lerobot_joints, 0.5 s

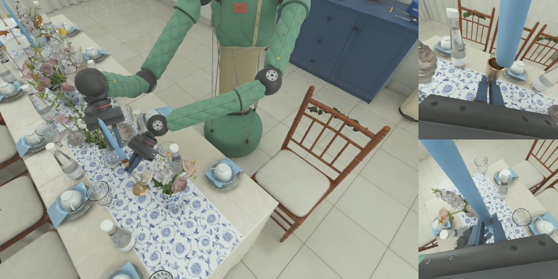R joints 44 31 -3 89 -135 98 162, 937 -477 349, 53 25 -81, 44 -90 1, 18. L joints 68 -14 -85 54 -163 38 58, 928 -487 177, 71 -52 -47, -59 -81 0, 6. Torso joints 726. Camera 1365 -144 954, -61 -3 -79, -5 100 -1
{"right_j1.pos": 44.3, "right_j2.pos": 30.8, "right_j3.pos": -2.6, "right_j4.pos": 88.9, "right_j5.pos": -134.6, "right_j6.pos": 97.9, "right_j7.pos": 161.6, "right_grip.pos": 16, "left_j1.pos": 68.0, "left_j2.pos": -14.3, "left_j3.pos": -84.6, "left_j4.pos": 53.6, "left_j5.pos": -162.7, "left_j6.pos": 38.2, "left_j7.pos": 58.0, "left_grip.pos": 6, "t1.pos": 726.3}

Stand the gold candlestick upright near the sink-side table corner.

{"right_j1.pos": 43.8, "right_j2.pos": 30.8, "right_j3.pos": -2.5, "right_j4.pos": 88.9, "right_j5.pos": -134.6, "right_j6.pos": 97.0, "right_j7.pos": 161.2, "right_grip.pos": 0, "left_j1.pos": 68.0, "left_j2.pos": -14.3, "left_j3.pos": -84.6, "left_j4.pos": 53.6, "left_j5.pos": -162.5, "left_j6.pos": 38.3, "left_j7.pos": 57.9, "left_grip.pos": 0, "t1.pos": 726.3}
